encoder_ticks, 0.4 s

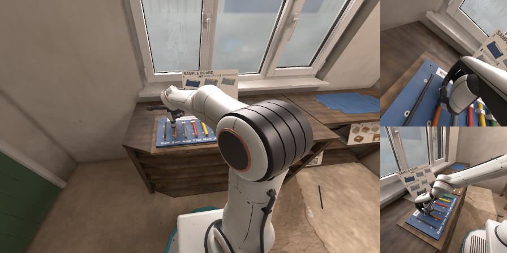R joints -19 8 106 -33 39 26, 643 176 48, 0 -1 -100, 100 -2 0, 0, tips 25 52 154, 26 80 157, 9 64 89, -14 60 79, -31 60 72. Torso joints 284. Base. Head -7 42. Camera 24 147 578, 74 -9 -67, -12 -99 0
1826,2134,3256,1671,2491,2347,0,25,52,154,26,80,157,9,64,89,-14,60,79,-31,60,72,284,0,0,2048,1969,2526

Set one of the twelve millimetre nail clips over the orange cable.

1827,2139,3262,1668,2479,2356,0,25,58,152,27,74,154,9,64,89,-14,61,79,-31,60,72,284,0,0,2048,1969,2525
